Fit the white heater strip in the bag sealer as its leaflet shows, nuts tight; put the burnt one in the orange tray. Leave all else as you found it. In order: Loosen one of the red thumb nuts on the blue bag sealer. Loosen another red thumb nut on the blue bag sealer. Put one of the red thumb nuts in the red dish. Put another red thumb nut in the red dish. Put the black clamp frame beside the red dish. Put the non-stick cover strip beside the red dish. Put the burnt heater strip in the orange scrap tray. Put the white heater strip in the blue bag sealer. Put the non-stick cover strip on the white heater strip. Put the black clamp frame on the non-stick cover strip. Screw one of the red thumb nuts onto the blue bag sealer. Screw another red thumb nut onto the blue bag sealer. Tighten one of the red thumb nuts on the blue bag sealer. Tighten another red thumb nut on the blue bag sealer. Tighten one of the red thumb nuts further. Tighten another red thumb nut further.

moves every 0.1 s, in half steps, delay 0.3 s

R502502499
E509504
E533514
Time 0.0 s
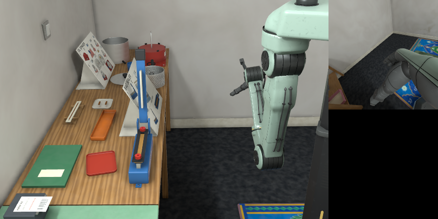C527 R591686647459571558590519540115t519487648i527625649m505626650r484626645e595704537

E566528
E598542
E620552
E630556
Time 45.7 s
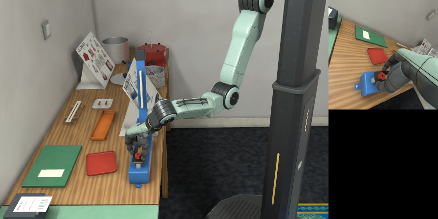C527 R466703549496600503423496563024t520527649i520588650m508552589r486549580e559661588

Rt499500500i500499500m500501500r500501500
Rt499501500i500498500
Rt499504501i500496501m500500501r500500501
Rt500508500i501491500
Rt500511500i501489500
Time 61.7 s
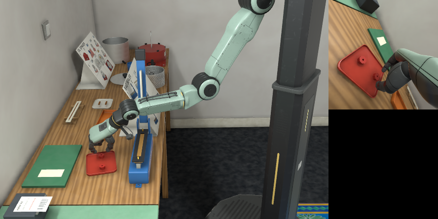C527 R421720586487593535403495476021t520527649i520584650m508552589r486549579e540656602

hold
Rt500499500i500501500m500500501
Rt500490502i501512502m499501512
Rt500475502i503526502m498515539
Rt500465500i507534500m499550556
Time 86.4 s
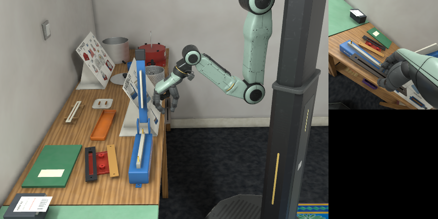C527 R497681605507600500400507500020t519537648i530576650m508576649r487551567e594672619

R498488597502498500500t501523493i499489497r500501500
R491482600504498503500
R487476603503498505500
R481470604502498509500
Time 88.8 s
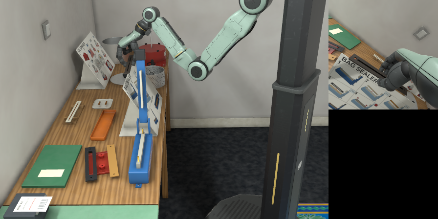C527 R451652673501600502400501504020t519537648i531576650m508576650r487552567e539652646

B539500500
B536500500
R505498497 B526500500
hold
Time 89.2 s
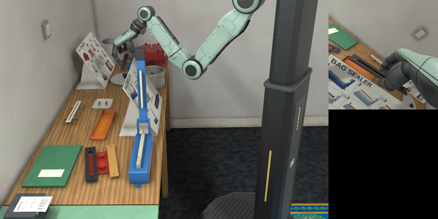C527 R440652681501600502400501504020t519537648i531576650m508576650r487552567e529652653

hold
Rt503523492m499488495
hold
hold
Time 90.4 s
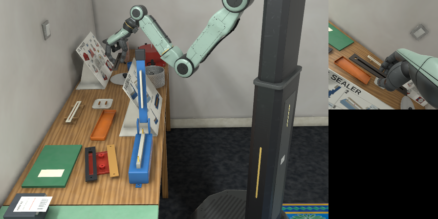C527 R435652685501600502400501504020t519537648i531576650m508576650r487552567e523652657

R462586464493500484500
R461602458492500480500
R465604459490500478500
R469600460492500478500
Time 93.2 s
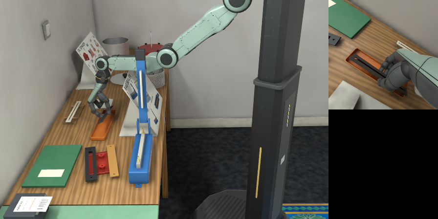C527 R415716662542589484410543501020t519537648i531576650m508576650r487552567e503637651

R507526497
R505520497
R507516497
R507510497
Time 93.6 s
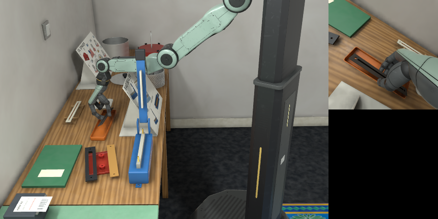C527 R415720662542590485409542502020t519537648i531576650m508576650r487552567e502636651

R509506498
hold
hold
Rt501517495i499492498m499491497
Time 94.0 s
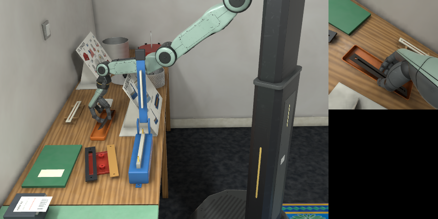C527 R415723662541590484409542502020t520537648i531576650m508576649r487552567e501635651

Rt500506499i500497500m500497499
R509500498t500499500i500501500m500501500
hold
Rm500501500
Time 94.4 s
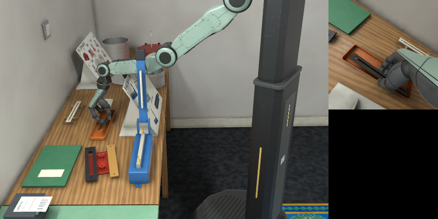C527 R415724662541590485409542503020t520537648i531576650m508576649r487552567e501636651

Rt500500499i500501500m500501500
Rt500498500i500503500m500503500
Rt500498500m500503500
Rm500503500
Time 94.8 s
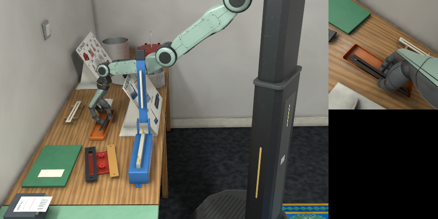C527 R415724662541590485409542503024t520534649i531578650m508577650r487552567e501635651

Rm500503500
hold
R507490497
R505478497
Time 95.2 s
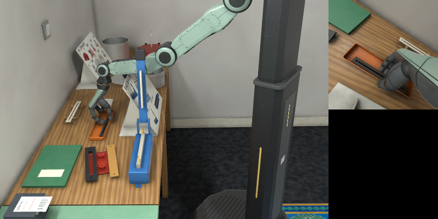C527 R415724662541590485409542503028t519533648i531580650m508579650r487552567e501635651

R500462502501498504500r500499504
R495450505502498509500m500499500r500498506
R491446506504500511500r500499506
R468440516505498515500r500499507
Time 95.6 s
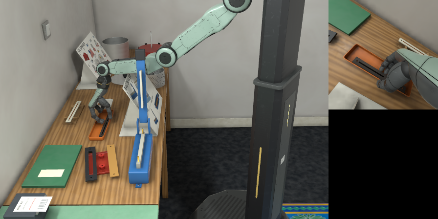C527 R415722662541590485409542503030t519532648i531580650m508581649r487552567e502636651

R442438530507496520500r500499506
R426432535507496520500r500498505
R429432533507496518500t500499500r500499503
R438448529508496522500
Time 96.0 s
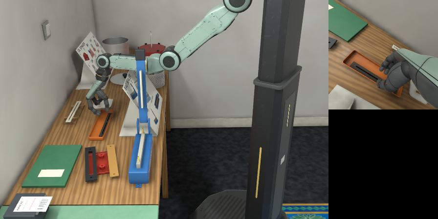C527 R410710664533594488406533503029t519532648i531580650m508581649r487550574e505639650

R453476524511498530500
R483526515510500534500
R513568507508502532500
R520578504506504523500
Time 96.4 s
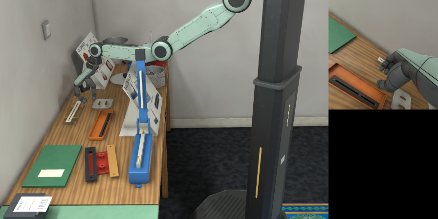C527 R393697673519598494402519501030t519532648i531581650m508581649r487548579e496628654

R504554509503506515500
R496526509500506508500
hold
R507502497
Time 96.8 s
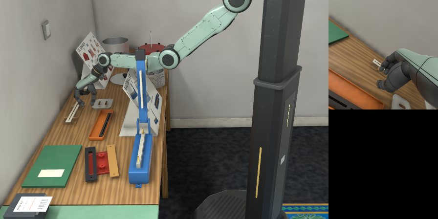C527 R390707676498600500400498502030t519531648i531581650m508580649r487548580e506640653

hold
hold
B504500500
B514500500
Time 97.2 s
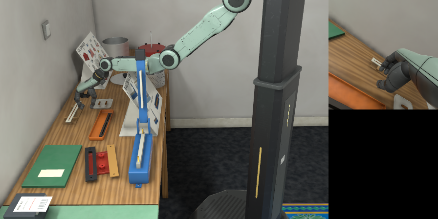C527 R389711677494600500400494505030t519531648i531581650m508580649r487548580e506639653

B528500500
R500504502 B540500500
B546500500
B545500500
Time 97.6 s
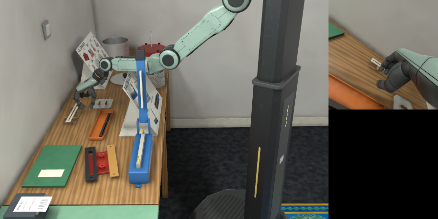C527 R388710678494600501400494505030t519531648i531581650m508580649r487548580e504640654

B539500500
B528500500
B513500500
hold
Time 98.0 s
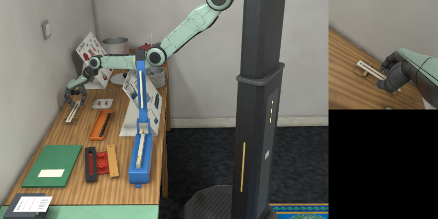C527 R371712690494600500400494505030t519531648i531581650m508580649r487548580e488639666

hold
hold
hold
hold
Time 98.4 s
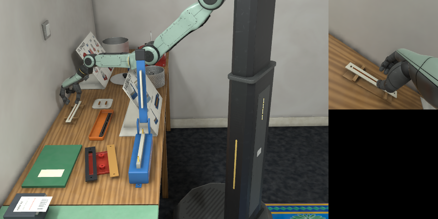C527 R366711694494600500400494505030t519531648i531581650m508580649r487548580e482639670

hold
hold
hold
hold
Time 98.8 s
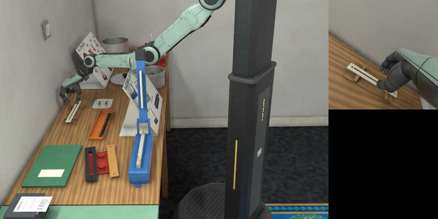C527 R366711694494600500400494505030t519531648i531581650m508580649r487548580e482639670

hold
R507506497e482488507
R507520497e482502507
R507530497e482512509
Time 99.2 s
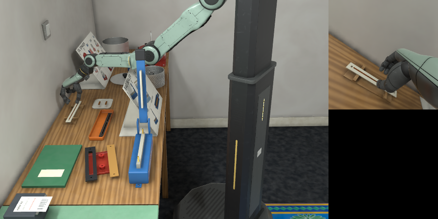C527 R366711694494600500400494505030t519531648i531581650m508580649r487548580e482639670

R505528497e482512509
R504518499e482500509
hold
hold
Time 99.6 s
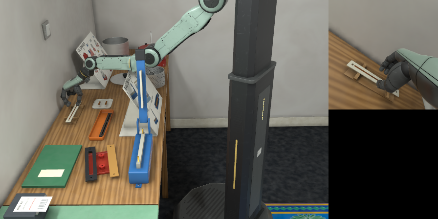C527 R366716694494600500400494505030t519531648i531581650m508580649r487548580e482644670

hold
hold
R506518499t500498500i500502500m500503500
R506530499t500496500i500504500m500504500
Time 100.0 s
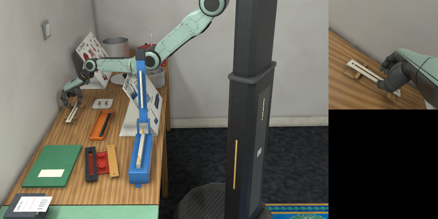C527 R366717694494600501400494505030t519531648i531581650m508580649r487548580e482646670

R509538498498500498500
R509540498
R509532498
R509522498
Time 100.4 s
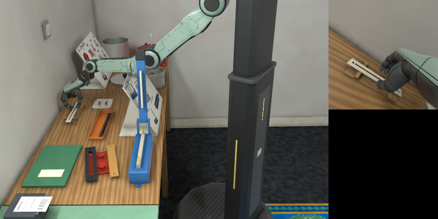C527 R366720695494600500400494505035t519529648i531583650m508583649r487548580e480644671

hold
R511508496
hold
hold
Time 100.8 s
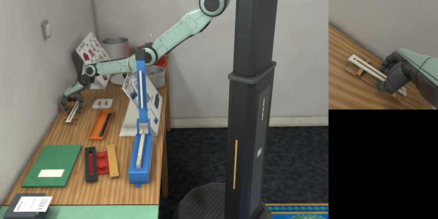C527 R366725695494600500400494505038t519527648i531584650m508584649r487548580e478641672

Rt500504500i500496500m500497500
Rt500507500i500493500m500494500
Rt500510500i500490500m500491500
Rt500511500i500492500m500489500
Rt500505500i500494500m500496500
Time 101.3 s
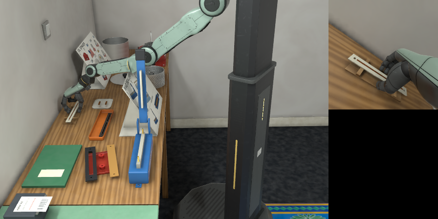C527 R366725695494600500400494505037t519528648i531584650m508584649r487548580e478641672

Rt501503499i499497499m500499499
Rt502513495i499493497m499495497r500500497
Rt503523492i498489495m499491495r500500496
R509502496t503524492i498488496m499490496
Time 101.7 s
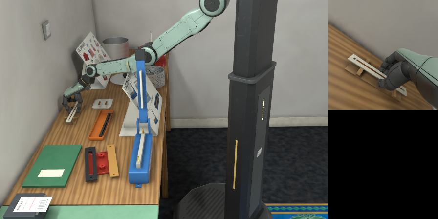C527 R366725695494600500400494505023t519534649i531576651m508577650r487548580e478641672

R509496496t502524492i498487496m500489496r500500496
R509488496
R509480496r500500497
R509476496r500501497
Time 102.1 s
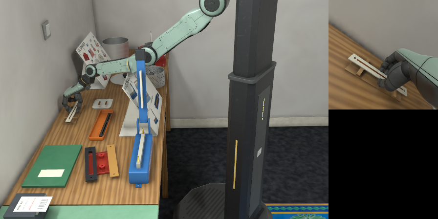C527 R366725695494600500400494505020t520536648i530576650m508576649r487548576e478641672

R507476497
R506480499r500501497
R504484499
R504490501r500501497
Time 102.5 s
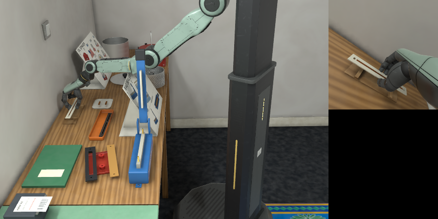C527 R366719694494600500400494505020t519536648i531575650m509576649r487549572e481645671

hold
R506500501
Rr500501499
hold
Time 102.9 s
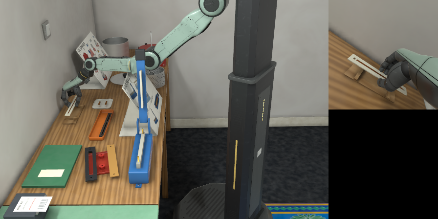C527 R366716694495600500400495505020t519536648i531575650m509576649r487550569e482646670

R506494501
R506478501
R509458504
R519436506
